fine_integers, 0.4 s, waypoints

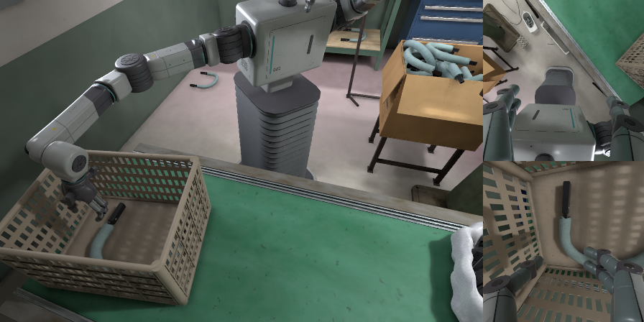R 334 -896 202, -6 -24 -97, 55 80 -24, 61, tips 0 -39 146, 12 38 147, -12 38 146. L 336 -53 640, 0 0 -100, 0 -100 0, 126, tips 0 75 145, 12 -74 147, -12 -74 147. Camera 970 -617 891, -63 26 -73, 44 90 -6
33380,-89562,20160,9140,29700,-3929,6077,0,-3942,14567,1151,3844,14650,-1152,3847,14638,33631,-5326,63968,-31407,-3,40,12610,0,7514,14544,1152,-7405,14655,-1152,-7405,14655

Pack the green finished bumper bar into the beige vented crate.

35255,-86843,31892,9090,29329,-3662,6107,0,-4006,14567,1151,3848,14636,-1151,3818,14637,33627,-5320,63975,-31411,-2,29,12610,0,7514,14544,1151,-7405,14655,-1152,-7405,14655
